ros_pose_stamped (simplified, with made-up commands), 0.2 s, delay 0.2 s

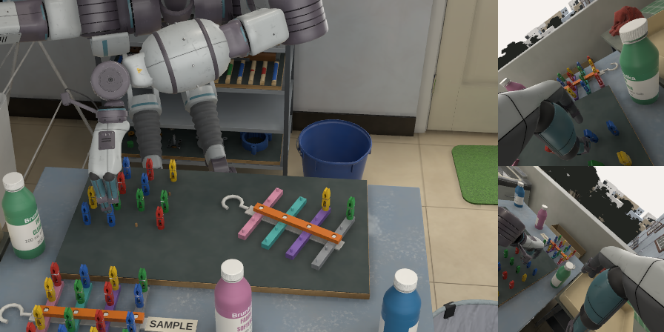R 549 -479 363, 0 0 -100, 100 0 0, 119, tips 21 -14 152, 30 130 154, 6 130 155. L 732 -264 97, 0 0 -100, -98 18 0, 17, tips 21 -32 153, 23 -84 154, 8 -54 93. Camera 2087 -288 1240, -76 19 -63, 25 97 -1
right_pose: {position: {x: 0.5495, y: -0.4790, z: 0.3631}, orientation: {x: 0.708, y: 0.707, z: 0.000, w: 0.001}}
right_gripper: {position: 0.1190}
right_thumb: {thumb_x: 0.0213, thumb_y: -0.0136, thumb_z: 0.1519}
right_index: {index_x: 0.0300, index_y: 0.1296, index_z: 0.1536}
right_middle: {middle_x: 0.0057, middle_y: 0.1303, middle_z: 0.1545}
left_pose: {position: {x: 0.7321, y: -0.2644, z: 0.0975}, orientation: {x: 0.639, y: -0.769, z: 0.000, w: 0.002}}
left_gripper: {position: 0.0172}
left_thumb: {thumb_x: 0.0210, thumb_y: -0.0317, thumb_z: 0.1533}
left_index: {index_x: 0.0226, index_y: -0.0845, index_z: 0.1544}
left_middle: {middle_x: 0.0083, middle_y: -0.0542, middle_z: 0.0927}

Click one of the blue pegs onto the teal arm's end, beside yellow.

right_pose: {position: {x: 0.5499, y: -0.4794, z: 0.3628}, orientation: {x: 0.707, y: 0.707, z: 0.000, w: 0.001}}
left_pose: {position: {x: 0.7322, y: -0.2652, z: 0.0763}, orientation: {x: 0.639, y: -0.769, z: 0.000, w: 0.002}}
left_gripper: {position: 0.0077}
left_thumb: {thumb_x: 0.0211, thumb_y: -0.0393, thumb_z: 0.1533}
left_index: {index_x: 0.0228, index_y: -0.0787, index_z: 0.1545}
left_middle: {middle_x: 0.0080, middle_y: -0.0545, middle_z: 0.0926}
